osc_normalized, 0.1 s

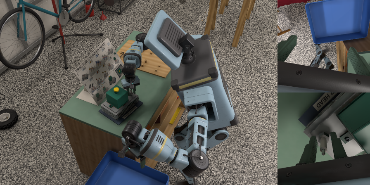R 437 -80 103, 0 0 -100, 91 41 0, 30. L 374 512 257, 0 0 -100, 70 -72 0, 110. Base. Camera 277 1221 1399, 6 -71 -70, -100 -5 -4

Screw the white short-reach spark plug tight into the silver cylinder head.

[0.000, 0.000, 0.000, 0.001, 0.000, 0.319, 0.46, 0.000, 0.000, 0.000, 0.000, 0.000, 0.000, -1.00, 0.000, 0.000, 0.000]
